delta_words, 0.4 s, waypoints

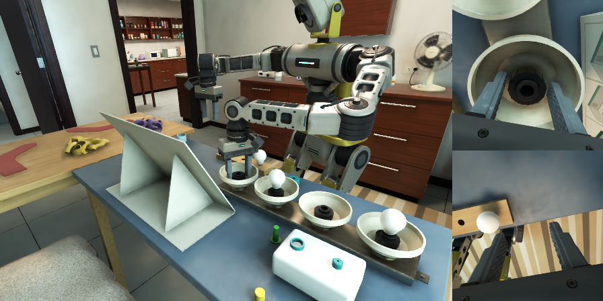R -76 277 989, 0 100 0, -74 0 67, 53. L 25 381 682, 0 100 0, -92 0 -38, 51. Base. Camera 450, -1 40 92, 100 4 0

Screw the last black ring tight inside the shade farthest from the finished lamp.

R right 0 L away 1 ccw 22 close 14 B500500500
